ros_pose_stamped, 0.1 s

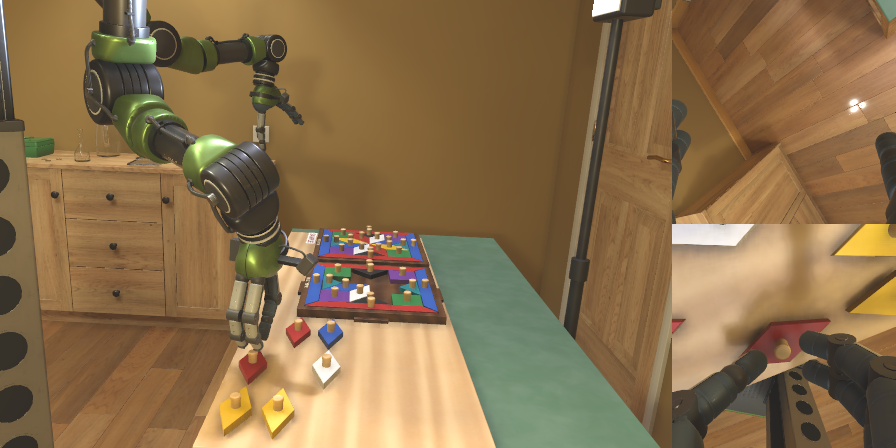R 113 -457 66, -9 -4 -99, -90 -42 10, 23, tips 0 -21 146, 12 19 147, -12 20 147. L 727 221 256, 48 0 -88, -88 0 -48, 126, tips 0 75 145, 12 -74 147, -12 -74 147. Base. Camera -350 -1049 427, 70 67 -25, 70 -71 4
right_pose: {position: {x: 0.1135, y: -0.4568, z: 0.0657}, orientation: {x: 0.843, y: -0.535, z: -0.028, w: 0.042}}
right_gripper: {position: 0.0229}
right_thumb: {thumb_x: 0.0000, thumb_y: -0.0206, thumb_z: 0.1459}
right_index: {index_x: 0.0115, index_y: 0.0190, index_z: 0.1468}
right_middle: {middle_x: -0.0115, middle_y: 0.0199, middle_z: 0.1468}
left_pose: {position: {x: 0.7272, y: 0.2208, z: 0.2555}, orientation: {x: -0.685, y: 0.685, z: -0.174, w: 0.174}}
left_gripper: {position: 0.1261}
left_thumb: {thumb_x: 0.0000, thumb_y: 0.0752, thumb_z: 0.1454}
left_index: {index_x: 0.0115, index_y: -0.0741, index_z: 0.1465}
left_middle: {middle_x: -0.0115, middle_y: -0.0741, middle_z: 0.1465}
base: {forward: 0.0000, left: 0.0000, turn_left: 0.000}

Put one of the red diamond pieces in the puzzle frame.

right_pose: {position: {x: 0.1143, y: -0.4571, z: 0.0463}, orientation: {x: 0.843, y: -0.535, z: -0.027, w: 0.048}}
right_gripper: {position: 0.0126}
right_thumb: {thumb_x: 0.0000, thumb_y: -0.0154, thumb_z: 0.1459}
right_index: {index_x: 0.0115, index_y: 0.0145, index_z: 0.1467}
right_middle: {middle_x: -0.0115, middle_y: 0.0154, middle_z: 0.1468}
left_pose: {position: {x: 0.7270, y: 0.2205, z: 0.2556}, orientation: {x: -0.685, y: 0.685, z: -0.175, w: 0.174}}
base: {forward: -0.0001, left: 0.0000, turn_left: 0.000}
